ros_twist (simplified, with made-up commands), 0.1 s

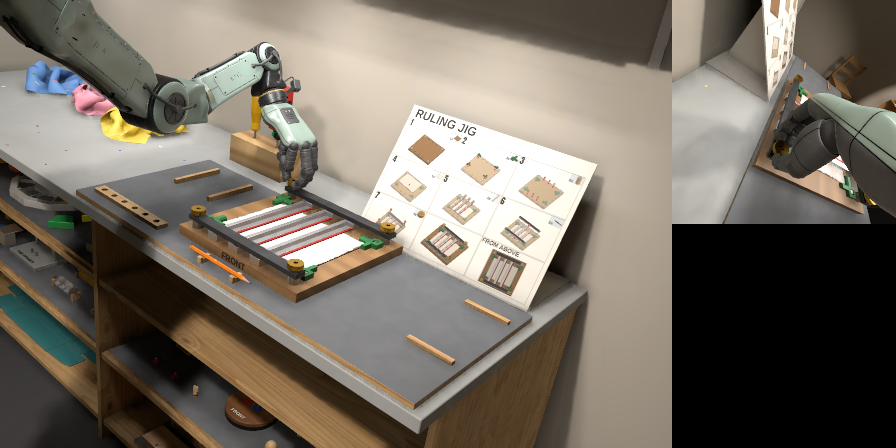R 726 18 840, 0 1 -100, -11 -99 -1, 22, tips 19 36 149, 31 76 150, 8 77 149, -14 52 67. Base. Camera -349 -937 1406, 72 55 -42, 64 -76 12

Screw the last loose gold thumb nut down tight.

twist: {linear: {x: 0.000, y: 0.003, z: -0.004}, angular: {x: 0.00, y: -0.01, z: 0.30}}
gripper: {position: 0.008}
thumb: {thumb_x: -0.017, thumb_y: -0.031, thumb_z: 0.005}
index: {index_x: -0.002, index_y: 0.017, index_z: 0.001}
middle: {middle_x: 0.010, middle_y: 0.017, middle_z: 0.004}
ring: {ring_x: 0.000, ring_y: 0.000, ring_z: 0.000}
cmd_vel: {linear: {x: 0.000, y: 0.000}, angular: {z: 0.00}}
